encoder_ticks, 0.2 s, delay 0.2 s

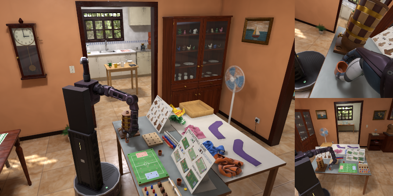R joints -12 87 -92 84 47 53 19, 45 -404 60, -16 30 -94, 89 46 0, 28, tips 13 17 104, 20 58 105, 5 58 105, -8 34 48, -18 34 43. Torso joints 789. Base. Camera -1286 -1267 1127, 83 40 -38, 43 -90 -2
1906,3038,1000,3007,2584,2648,2260,28,13,17,104,20,58,105,5,58,105,-8,34,48,-18,34,43,789,0,0,2048

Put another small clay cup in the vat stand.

2007,3080,1106,3073,2569,2476,2424,13,14,32,101,19,51,103,5,51,103,-8,35,47,-18,34,43,789,0,0,2048
